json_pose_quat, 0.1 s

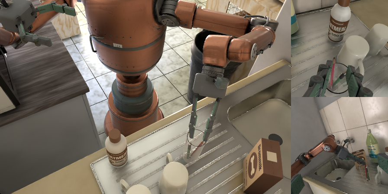R 499 91 412, -21 97 -7, 98 21 -5, 138. L 499 562 177, 68 16 -72, 23 -97 0, 30. Camera 908 586 803, -56 -30 -77, -47 88 0
{"right": {"position": [0.499, 0.091, 0.412], "rotation": [0.542, -0.474, -0.557, -0.414], "gripper": 0.138}, "left": {"position": [0.499, 0.562, 0.177], "rotation": [0.043, -0.921, -0.110, -0.372], "gripper": 0.030}}

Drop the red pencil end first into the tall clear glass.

{"left": {"position": [0.485, 0.558, 0.206], "rotation": [0.044, -0.919, -0.109, -0.376], "gripper": 0.070}}
